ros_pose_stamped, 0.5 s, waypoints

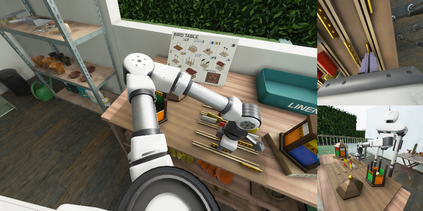R 523 -212 39, 0 0 -100, -94 33 0, 2. Base. Camera 247 14 577, 65 12 -75, 18 -98 0
pose: {position: {x: 0.5230, y: -0.2119, z: 0.0395}, orientation: {x: -0.577, y: 0.817, z: 0.000, w: 0.000}}
gripper: {position: 0.0023}
base: {forward: 0.0000, left: 0.0000, turn_left: 0.000}

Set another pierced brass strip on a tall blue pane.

pose: {position: {x: 0.5311, y: -0.1865, z: 0.1328}, orientation: {x: -0.501, y: 0.865, z: -0.002, w: 0.001}}
gripper: {position: 0.0003}
base: {forward: -0.0001, left: -0.0002, turn_left: 0.000}
